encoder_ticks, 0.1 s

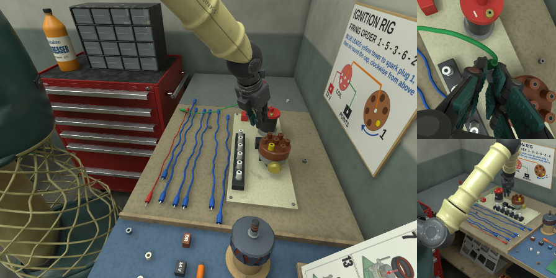R joints 138 29 8 97 -30 -22 -15, 859 -370 147, 40 16 -90, 37 -93 0, 10. Torso joints 658. Base. Camera 507 -868 520, 27 74 -61, 94 -35 -1
3623,2383,2137,3149,1712,1799,1876,10,658,0,0,2048

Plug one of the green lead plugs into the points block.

3610,2379,2138,3147,1710,1820,1880,5,658,0,0,2048
